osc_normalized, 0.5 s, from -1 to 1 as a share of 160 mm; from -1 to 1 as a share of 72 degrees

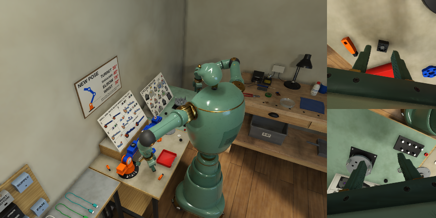R 436 -239 248, 1 1 -100, -89 45 0, 65. L 114 456 53, -4 -18 -98, 98 -19 -1, 43. Base. Camera -744 947 1354, 65 -45 -62, -57 -82 -1

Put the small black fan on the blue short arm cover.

[0.000, 0.000, 0.000, 0.000, 0.000, 0.000, -0.18, 0.007, -0.029, -0.079, 0.001, -0.002, 0.006, 0.22, 0.000, 0.000, 0.000]
